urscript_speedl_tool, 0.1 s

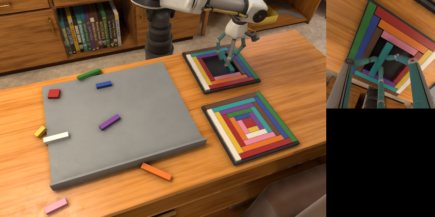R 294 739 866, -1 100 6, -96 0 -29, 28, tips 0 -17 200, 20 11 200, -19 12 200. Base. Camera 776, 3 78 63, 100 -4 0

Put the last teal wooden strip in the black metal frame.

speedl(in_tool([0.012, -0.002, 0.010, 0.00, 0.00, 0.00]), a=5)
rq_move(235)
set_thumb([0.000, 0.000, 0.000])
set_index([0.000, 0.000, 0.000])
set_middle([0.000, 0.000, 0.000])
set_base([0.000, 0.000, 0.00])
